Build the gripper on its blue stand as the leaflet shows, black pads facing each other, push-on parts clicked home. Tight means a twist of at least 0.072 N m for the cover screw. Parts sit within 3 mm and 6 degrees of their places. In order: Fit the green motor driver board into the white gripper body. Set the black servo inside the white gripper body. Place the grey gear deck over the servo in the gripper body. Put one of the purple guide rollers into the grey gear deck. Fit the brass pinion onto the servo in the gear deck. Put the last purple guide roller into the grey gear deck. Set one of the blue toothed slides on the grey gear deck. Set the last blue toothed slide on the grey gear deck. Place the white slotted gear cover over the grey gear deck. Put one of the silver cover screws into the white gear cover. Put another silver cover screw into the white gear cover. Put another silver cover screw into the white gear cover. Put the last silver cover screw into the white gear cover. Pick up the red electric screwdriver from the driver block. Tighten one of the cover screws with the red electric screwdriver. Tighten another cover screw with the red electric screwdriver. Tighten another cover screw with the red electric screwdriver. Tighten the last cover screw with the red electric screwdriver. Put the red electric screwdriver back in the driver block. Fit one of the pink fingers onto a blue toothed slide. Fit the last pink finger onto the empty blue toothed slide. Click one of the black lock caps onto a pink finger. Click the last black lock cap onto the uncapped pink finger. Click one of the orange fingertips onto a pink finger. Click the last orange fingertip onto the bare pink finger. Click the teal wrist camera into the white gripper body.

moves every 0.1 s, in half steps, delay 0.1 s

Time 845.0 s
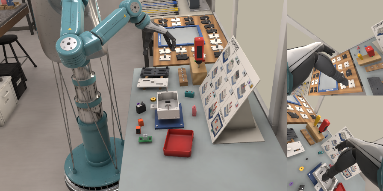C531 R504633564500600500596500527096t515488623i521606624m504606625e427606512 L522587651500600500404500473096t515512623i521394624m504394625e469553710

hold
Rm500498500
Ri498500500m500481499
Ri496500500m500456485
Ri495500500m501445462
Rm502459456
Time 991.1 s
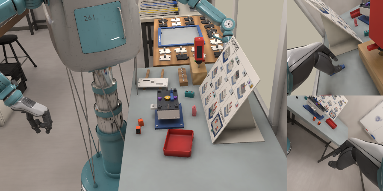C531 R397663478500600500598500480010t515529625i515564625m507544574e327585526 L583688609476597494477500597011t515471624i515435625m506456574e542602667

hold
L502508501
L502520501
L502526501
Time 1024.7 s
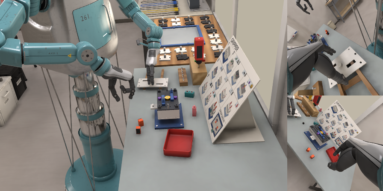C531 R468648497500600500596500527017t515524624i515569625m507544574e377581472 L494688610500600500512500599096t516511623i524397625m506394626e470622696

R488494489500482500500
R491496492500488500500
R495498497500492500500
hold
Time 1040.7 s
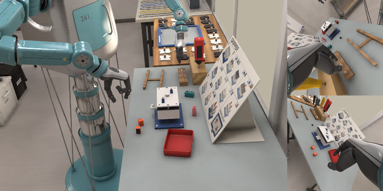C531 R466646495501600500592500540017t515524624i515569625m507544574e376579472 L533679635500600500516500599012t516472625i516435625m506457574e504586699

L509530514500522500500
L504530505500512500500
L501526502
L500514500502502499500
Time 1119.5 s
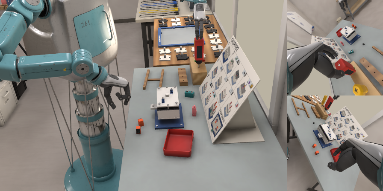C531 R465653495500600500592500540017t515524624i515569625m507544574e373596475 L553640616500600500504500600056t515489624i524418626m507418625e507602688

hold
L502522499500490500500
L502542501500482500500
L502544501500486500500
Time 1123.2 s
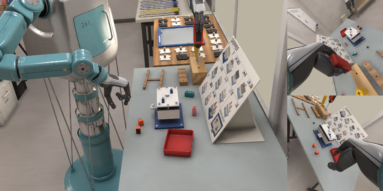C531 R465653495500600500592500540017t515524624i515569625m507544574e373596475 L550629612500600501496499600039t515480625i524428625m507426625e509600688

L456470419498504501500
L451472410498504501500
L448476405500504500500
L448478405500504500500
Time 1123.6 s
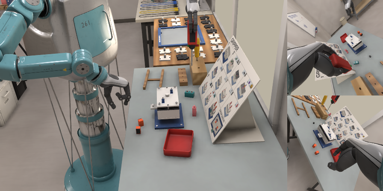C531 R465653495500600500592500540017t515524624i515569625m507544574e373596475 L540623593500600500499500600039t515480625i524428625m507426625e514603676

L448480405498504501500
L448482405498504501500
L448484405500504500500
L448488407500504500500
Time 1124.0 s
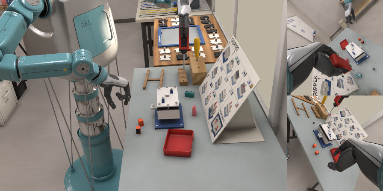C531 R465653495500600500592500540017t515524624i515569625m507544574e373596475 L529620573500600500502500600039t515480625i524428625m507426625e518605658

L453492416498504501500
L461498428
L470506444499502498500t502493499
L477514459499502498500
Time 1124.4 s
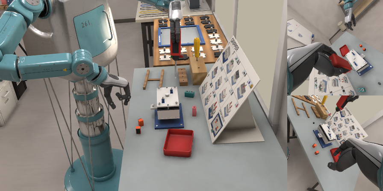C531 R465653495500600500592500540017t515524624i515569625m507544574e373596475 L520620557500600500504500600039t515480625i524428625m507426625e519606644

L487520479
L496524493
L500516500
L501506502
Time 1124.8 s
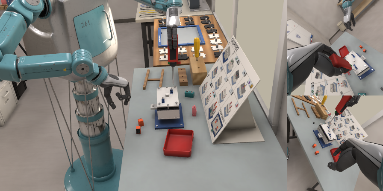C531 R465653495500600500592500540017t515524624i515569625m507544574e373596475 L518624555500600500504500600039t516480625i524428625m507426625e517608642

hold
hold
L505498503t499493499
L508500506
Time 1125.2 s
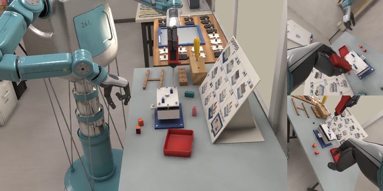C531 R465653495500600500592500540017t515524624i515569625m507544574e373596475 L518624555500600500504500600039t516480625i524428625m507426625e517608642

L506504506
L503506503
L500506500
L499506498
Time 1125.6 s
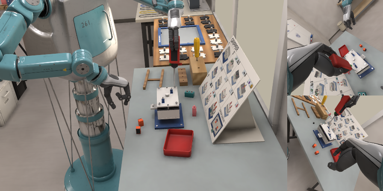C531 R465653495500600500592500540017t515524624i515569625m507544574e373596475 L519626556500600500504500600039t515480625i524428625m507426625e517609644

L500504500
L500504500
hold
hold
L498506501t501491498i500505499m500504499
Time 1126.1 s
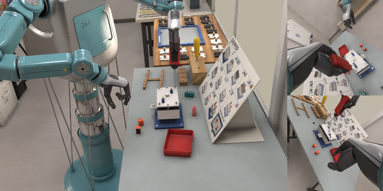C531 R464653495501600500592500540017t515524624i515569625m507544574e373596475 L519627555500600500504500600039t515480625i524428625m507426625e517609644

L500510500t502484496i500509498m499507498
L500512500t502477494i499512497m499510497
L501512502
L501514502
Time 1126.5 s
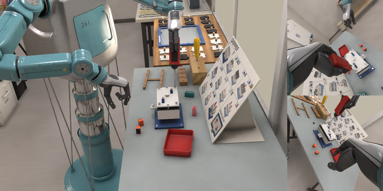C531 R464653495501600500592500540017t515524624i515569625m507544574e373596475 L519627555501600499504501600037t515479624i524428625m506427625e517609644

L501514502
hold
hold
hold
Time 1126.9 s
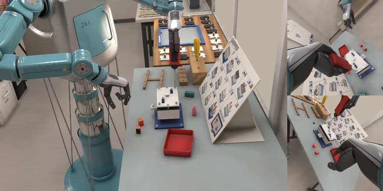C531 R464653495501600500592500540017t515524624i515569625m507544574e373596475 L519627555501600499504501600037t515479624i524428625m506427625e517609644

hold
hold
L500514500
hold
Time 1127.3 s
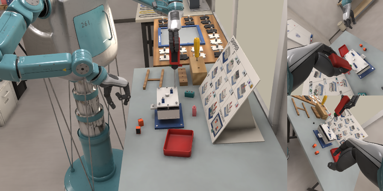C531 R464653495501600500592500540017t515524624i515569625m507544574e373596475 L519627555501600499504501600037t515479624i524428625m506427625e517609644

hold
hold
L501512502
hold
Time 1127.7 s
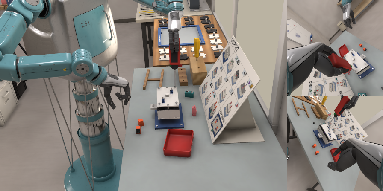C531 R464653495501600500592500540017t515524624i515569625m507544574e373596475 L519628555501600499504501600037t515479624i524428625m506427625e517610644

hold
hold
hold
hold
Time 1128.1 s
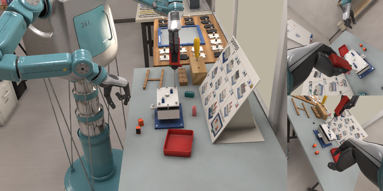C531 R464653495501600500592500540017t515524624i515569625m507544574e373596475 L519628555501600499504501600037t515479624i524428625m506427625e517610644

hold
hold
L501512502
hold
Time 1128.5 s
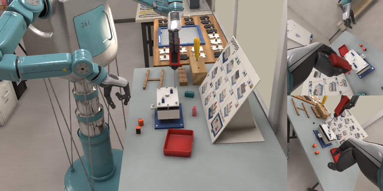C531 R464653495501600500592500540017t515524624i515569625m507544574e373596475 L519628555501600499504501600037t515479624i524428625m506427625e517610644

hold
L500512500
hold
hold
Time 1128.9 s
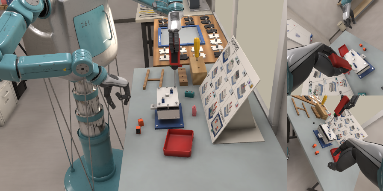C531 R464653495501600500592500540017t515524624i515569625m507544574e373596475 L519628555501600499504501600037t515479624i524428625m506427625e516610644

hold
hold
hold
L501512502
